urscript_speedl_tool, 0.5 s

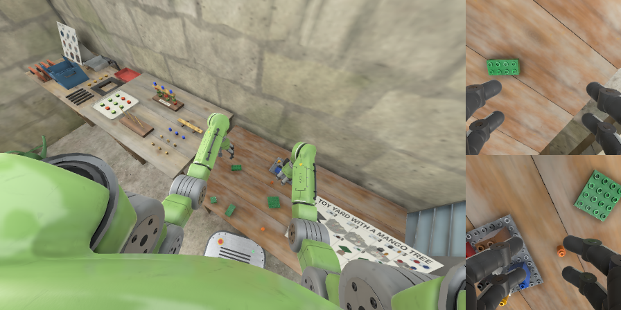R 286 778 340, 0 100 0, -86 0 -52, 40, tips 19 -28 147, 18 28 147, -18 28 147, -18 -27 146. L -62 735 462, 0 100 0, -100 0 -1, 86, tips 19 51 147, 18 -51 147, -18 -50 147, -18 51 147. Base. Camera 894, 0 85 53, 100 0 0

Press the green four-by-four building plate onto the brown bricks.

speedl(in_tool([0.000, 0.001, 0.000, 0.00, 0.00, 0.00]), a=5) # right
rq_move(1) # right
set_thumb([0.000, -0.087, 0.002]) # right
set_index([0.000, 0.092, 0.000]) # right
set_middle([0.000, 0.095, -0.001]) # right
set_ring([0.000, -0.093, 0.000]) # right
speedl(in_tool([0.000, 0.000, 0.000, 0.00, 0.00, 0.00]), a=5) # left
rq_move(81) # left
set_thumb([0.000, 0.000, 0.000]) # left
set_index([0.000, 0.000, 0.000]) # left
set_middle([0.000, 0.000, 0.000]) # left
set_ring([0.000, 0.000, 0.000]) # left
set_base([0.000, 0.000, 0.000])
